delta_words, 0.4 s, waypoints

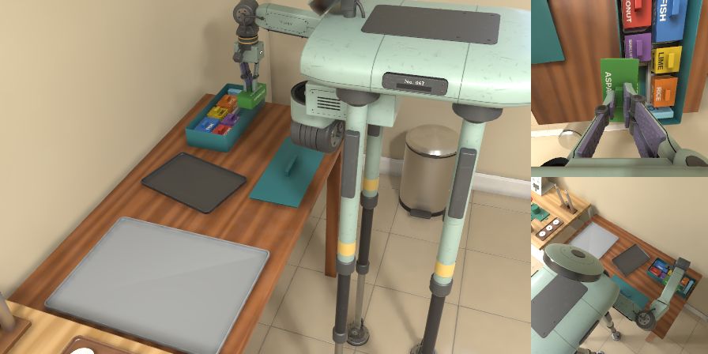R -87 817 1611, 0 100 -1, -89 0 46, 11. Base. Camera 961, -3 60 80, 100 5 0

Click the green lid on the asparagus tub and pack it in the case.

R right 23 down 7 away 68 tipaway 1 ccw 6 close 11 B500500500
